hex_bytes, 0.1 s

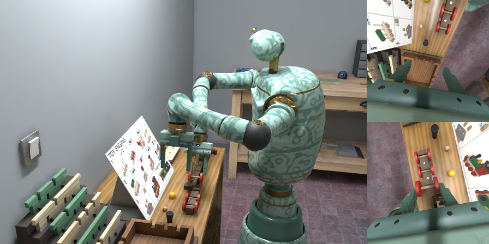R 58 731 1382, -8 91 -40, -98 0 21, 55. L -23 612 1200, -5 98 -20, 98 0 -22, 80. Base. Camera 843, 0 35 94, 100 -1 0

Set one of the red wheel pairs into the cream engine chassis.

7EC8176DD80080080097580080080080080080045D800800800
